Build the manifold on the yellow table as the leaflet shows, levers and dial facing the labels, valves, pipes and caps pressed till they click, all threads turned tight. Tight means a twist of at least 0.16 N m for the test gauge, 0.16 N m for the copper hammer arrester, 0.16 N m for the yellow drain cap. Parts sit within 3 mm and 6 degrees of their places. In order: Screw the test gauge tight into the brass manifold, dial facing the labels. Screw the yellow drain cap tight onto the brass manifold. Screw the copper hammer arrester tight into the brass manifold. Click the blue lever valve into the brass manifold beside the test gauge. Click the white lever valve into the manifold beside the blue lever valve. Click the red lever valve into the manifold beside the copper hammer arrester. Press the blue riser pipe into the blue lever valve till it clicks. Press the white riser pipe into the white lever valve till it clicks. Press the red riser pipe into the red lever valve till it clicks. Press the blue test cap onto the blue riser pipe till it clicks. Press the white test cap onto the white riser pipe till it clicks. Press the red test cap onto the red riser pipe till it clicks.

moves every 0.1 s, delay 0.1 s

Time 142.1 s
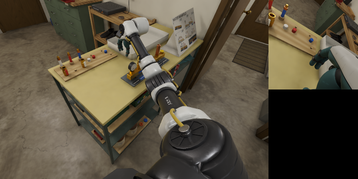C547 R490606434497600505442494581051t515514624i523580626m506580625r490540566l479539560e535585337 E450544

B541503547
R504498495 B541504548
B538503545
B532503538
B525502529
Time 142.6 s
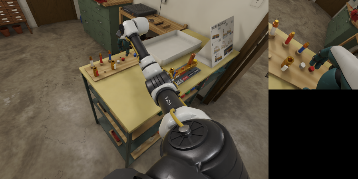C547 R491606433497600504442495581051t515514624i523580626m506580625r490540566l479539560e537585336 E450544

B515501517
R506498496
hold
hold
hold
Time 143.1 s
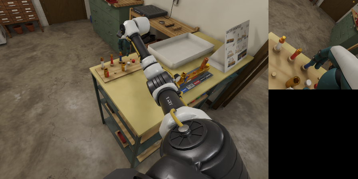C547 R492606433497600504442495581051t515514624i523580626m506580625r490540566l479539560e535585337 E450544

R502501498
hold
hold
hold
R503516497
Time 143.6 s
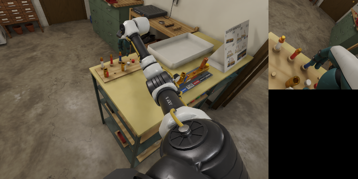C547 R491606433497600504442495581051t515514624i523580626m506580625r490540566l479539560e535585337 E450544

R502533497
R501542497
R502536497
R503522497
R503509496
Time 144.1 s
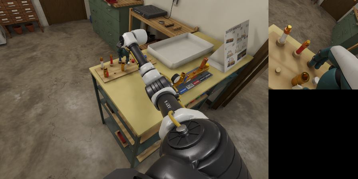C547 R491622433497600504442495581051t515514624i523580626m506580625r490540566l479539560e535590335 E450544

hold
hold
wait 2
R505507496500502501500
R506516495500504501500
R505522494
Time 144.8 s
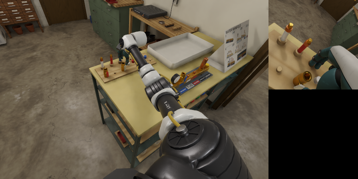C547 R491624434497600504443495582051t515514624i523580626m506580625r490540566l479539560e535591334 E450544

R504521495
R504513496
hold
hold
Rt500505501i500495500m500495500
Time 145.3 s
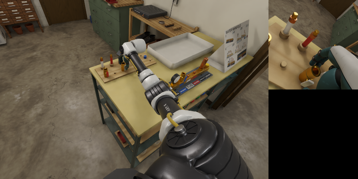C547 R491632433497600504444495583051t515514624i523580626m506580625r490540566l479539560e535594333 E450544

hold
Rt500505500i500494499m500495500
Rt500504500i500494500m500495500
Rt500505500i500495500m500495500
Rt500504500i500495500m500495500
